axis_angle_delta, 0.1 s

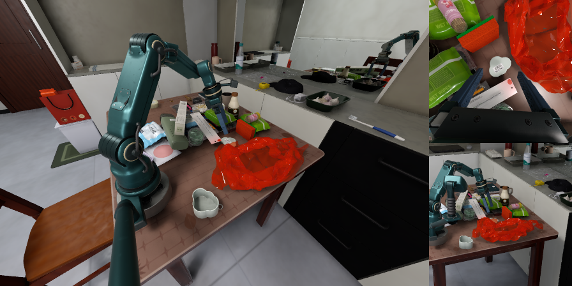R 365 95 96, 28 -20 -94, -58 -82 0, 80. Camera 46 -327 419, 42 66 -62, 85 -53 0

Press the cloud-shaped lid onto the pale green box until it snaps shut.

position: 1.1 -0.7 -3.7
